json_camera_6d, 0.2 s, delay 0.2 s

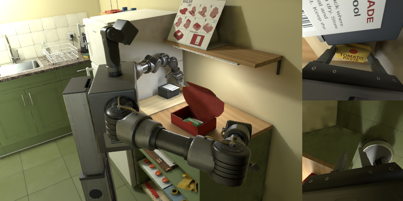R 348 322 1084, 20 74 64, -46 65 -61, 35. L 231 -114 2010, 33 81 48, -30 -39 87, 89. Base. Camera 843, -8 -90 -43
{"right": {"position": [0.348, 0.322, 1.084], "rotation": [0.867, 0.173, -0.468, -0.458, 0.647, -0.610], "gripper": 0.035}, "left": {"position": [0.231, -0.114, 2.010], "rotation": [-0.895, 0.430, -0.120, -0.305, -0.392, 0.868], "gripper": 0.089}, "base": [0.000, 0.000, 0.000]}

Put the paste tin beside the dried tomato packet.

{"right": {"position": [0.348, 0.322, 1.083], "rotation": [0.867, 0.172, -0.468, -0.457, 0.648, -0.609], "gripper": 0.035}, "left": {"position": [0.257, -0.108, 1.973], "rotation": [-0.863, 0.501, -0.066, -0.309, -0.419, 0.854], "gripper": 0.080}, "base": [0.000, 0.000, 0.001]}
